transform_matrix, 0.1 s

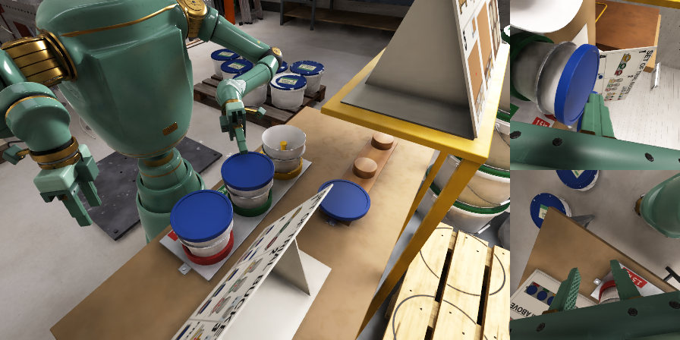R 371 -360 1017, 9 -9 -99, -71 69 -13, 46. L 476 -2 985, 74 -61 -29, 23 -18 96, 0. Base. Camera 856 -422 1432, -46 57 -68, 80 60 -4
right matrix: -0.695 -0.713 0.092 0.371 -0.719 0.689 -0.095 -0.360 0.004 -0.132 -0.991 1.017; gripper: 0.046
left matrix: 0.637 0.230 0.736 0.476 0.771 -0.184 -0.609 -0.002 -0.005 0.956 -0.295 0.985; gripper: 0.000
base: 0.000 0.000 0.000

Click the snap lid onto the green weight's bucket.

right matrix: -0.695 -0.713 0.091 0.371 -0.719 0.689 -0.094 -0.361 0.004 -0.131 -0.991 1.017
left matrix: 0.636 0.284 0.717 0.503 0.771 -0.238 -0.590 -0.024 0.003 0.929 -0.370 0.977
